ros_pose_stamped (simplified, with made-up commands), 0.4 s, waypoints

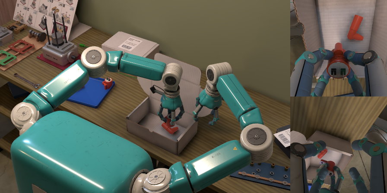R 475 -205 201, -1 17 -99, -91 41 8, 60, tips 0 -37 123, 37 0 123, 0 37 123, -37 0 123. L 465 -66 122, -2 -1 -100, 74 67 -2, 29, tips 0 21 123, 21 0 123, 0 -22 123, -21 0 123. Base. Camera -624 -695 1296, 63 43 -64, 56 -83 -1
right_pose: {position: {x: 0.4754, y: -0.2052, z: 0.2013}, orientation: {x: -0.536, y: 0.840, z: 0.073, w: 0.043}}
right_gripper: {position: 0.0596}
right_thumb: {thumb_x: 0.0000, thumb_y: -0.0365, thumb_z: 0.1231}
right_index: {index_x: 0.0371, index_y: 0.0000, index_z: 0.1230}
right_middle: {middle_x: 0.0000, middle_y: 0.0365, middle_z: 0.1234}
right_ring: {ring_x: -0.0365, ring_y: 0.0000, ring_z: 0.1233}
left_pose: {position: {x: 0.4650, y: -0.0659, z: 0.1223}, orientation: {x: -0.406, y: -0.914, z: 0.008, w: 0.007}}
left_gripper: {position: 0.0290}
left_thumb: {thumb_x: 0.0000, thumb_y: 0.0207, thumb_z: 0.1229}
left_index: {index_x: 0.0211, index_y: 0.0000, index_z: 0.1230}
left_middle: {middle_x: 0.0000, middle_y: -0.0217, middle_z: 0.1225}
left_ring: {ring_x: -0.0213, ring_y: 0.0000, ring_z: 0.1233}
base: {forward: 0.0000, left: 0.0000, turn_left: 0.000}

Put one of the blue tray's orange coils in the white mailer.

right_pose: {position: {x: 0.4757, y: -0.2046, z: 0.2013}, orientation: {x: -0.536, y: 0.840, z: 0.073, w: 0.043}}
right_gripper: {position: 0.0593}
right_thumb: {thumb_x: 0.0000, thumb_y: -0.0364, thumb_z: 0.1230}
right_index: {index_x: 0.0370, index_y: 0.0000, index_z: 0.1230}
right_middle: {middle_x: 0.0000, middle_y: 0.0358, middle_z: 0.1229}
right_ring: {ring_x: -0.0364, ring_y: 0.0000, ring_z: 0.1234}
left_pose: {position: {x: 0.4654, y: -0.0751, z: 0.0586}, orientation: {x: -0.406, y: -0.914, z: 0.009, w: 0.005}}
left_gripper: {position: 0.0141}
left_thumb: {thumb_x: 0.0000, thumb_y: 0.0020, thumb_z: 0.1135}
left_index: {index_x: -0.0049, index_y: 0.0010, index_z: 0.1090}
left_middle: {middle_x: 0.0000, middle_y: 0.0028, middle_z: 0.1097}
left_ring: {ring_x: 0.0057, ring_y: 0.0010, ring_z: 0.1083}
base: {forward: 0.0000, left: 0.0000, turn_left: -0.001}
